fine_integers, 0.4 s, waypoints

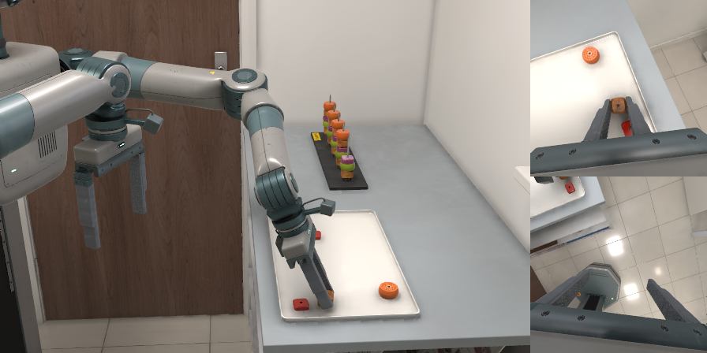R 486 -193 1075, 0 0 -100, 0 -100 0, 128. L 791 71 843, 39 12 -91, 29 -96 0, 33. Base. Camera 1161 -1058 1644, -37 83 -41, 91 41 0
48592,-19263,107497,-31411,7,28,12800,79050,7100,84311,-29837,-4341,-6321,3276,0,0,0

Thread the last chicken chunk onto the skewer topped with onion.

48582,-19251,107501,-31417,7,22,12800,79019,7088,85599,-29837,-4347,-6318,2976,2,0,2
